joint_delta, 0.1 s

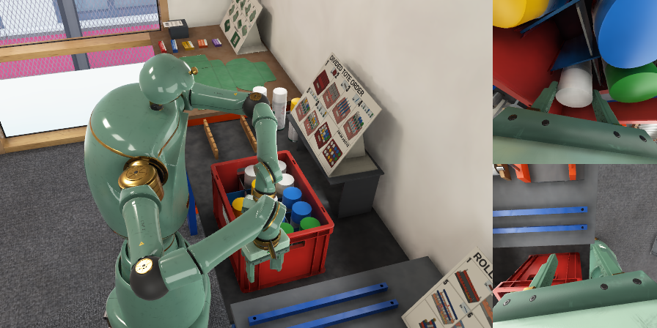R joints 108 79 -84 113 141 -127 -38, 418 -406 301, 0 -1 -100, -88 -48 0, 68. L joints 103 -10 -100 79 -94 68 140, 398 -205 203, -13 -39 -91, 96 -27 -2, 63. Torso joints 274. Base. Camera 387 -1129 1264, -2 77 -64, 100 3 1

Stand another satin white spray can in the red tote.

L500499500500500500501510 B500500500
